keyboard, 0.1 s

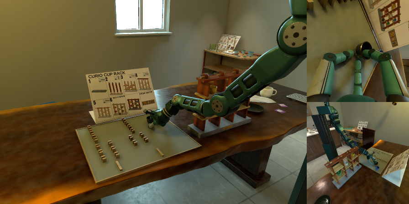R 8 576 1049, -37 64 67, 61 -38 69, 25, tips 0 -21 152, 18 11 152, -18 10 152. Base. Camera 605, 1 39 92, 100 -2 0

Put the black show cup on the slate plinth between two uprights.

> x4 thumb 0 2 0 index -2 -1 0 middle 2 -1 0
